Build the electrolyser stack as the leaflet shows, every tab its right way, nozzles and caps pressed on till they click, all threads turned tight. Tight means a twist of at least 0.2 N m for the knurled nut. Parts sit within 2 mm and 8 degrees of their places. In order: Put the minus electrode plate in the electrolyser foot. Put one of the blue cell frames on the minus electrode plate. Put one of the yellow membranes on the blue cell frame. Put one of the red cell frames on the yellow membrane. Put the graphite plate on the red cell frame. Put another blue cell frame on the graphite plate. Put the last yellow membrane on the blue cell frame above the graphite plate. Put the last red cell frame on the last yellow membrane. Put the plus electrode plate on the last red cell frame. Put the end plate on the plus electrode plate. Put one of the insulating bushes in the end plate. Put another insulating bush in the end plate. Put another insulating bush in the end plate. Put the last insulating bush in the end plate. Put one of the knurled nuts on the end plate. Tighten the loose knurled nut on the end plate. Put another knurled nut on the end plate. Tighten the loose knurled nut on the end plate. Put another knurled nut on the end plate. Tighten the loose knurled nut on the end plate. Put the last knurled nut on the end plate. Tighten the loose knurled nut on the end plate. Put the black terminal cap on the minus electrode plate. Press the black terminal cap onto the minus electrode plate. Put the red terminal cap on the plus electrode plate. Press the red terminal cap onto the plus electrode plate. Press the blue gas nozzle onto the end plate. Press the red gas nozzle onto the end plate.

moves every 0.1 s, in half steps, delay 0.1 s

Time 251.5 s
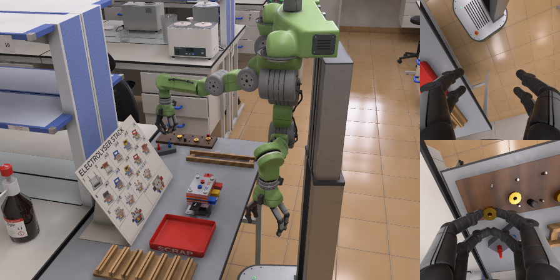C528 R436750744496600494589501455018t518483647i518517647m482507643r482496643e503675708 L537734541500600500578500438093t518554647i518446647m482445646r482555647e559690612

R535462401499476502500
R539466388497468501500
R544470381496464500500e551524442
R544476381495460497500e549522448
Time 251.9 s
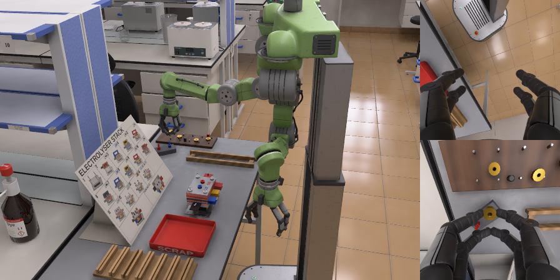C528 R443742723494600493596504473018t518483647i518517647m482507643r482495643e515682696 L537734540500600500578500438093t518554647i518446647m482445646r482555647e559690612

R544478381493458497500
R546482382493458497500
R548482381493458497500
R548482381493456497500
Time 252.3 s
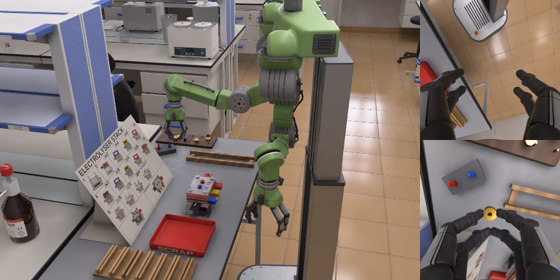C528 R454737695498599489600502506018t518483647i518517647m482507643r482495643e529686683 L537734540500600500578500438093t518554647i518446647m482445646r482555647e559690612

R549484379490454498500
R551484380490454498500
R550484382492454498500
R550486382492454498500
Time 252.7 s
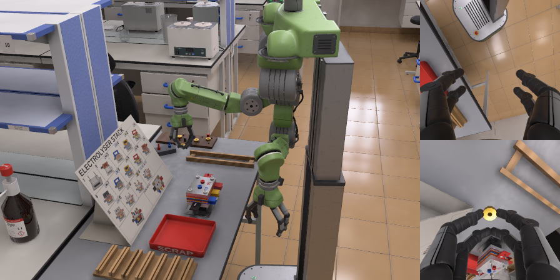C528 R463734674503599485594503534018t518483647i518517647m482507643r482495643e536685678 L537734540500600500578500438093t518554647i518446647m482445646r482555647e559690612

R550486382490454498500
R552486383490454498500
R552486383492452498500
R552486383491452500500
